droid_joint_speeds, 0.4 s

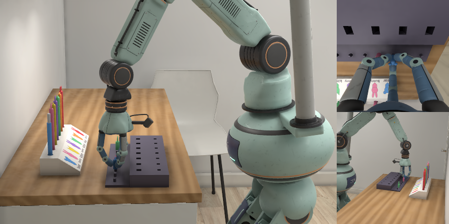R joints -21 35 107 -6 30 -32, 431 179 38, 1 0 -100, 52 86 1, 8, tips 0 -11 147, 10 5 147, -12 7 147. Torso joints 276. Base. Camera 414 1594 558, -9 -96 -26, -100 9 2

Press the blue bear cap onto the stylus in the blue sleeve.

[0.03, -0.22, -0.14, 0.06, 0.35, -0.09, 1.00, 0.000, 0.011, -0.004, -0.013, -0.005, -0.006, 0.017, -0.011, -0.011, 0.000, 0.000, 0.000, 0.000]
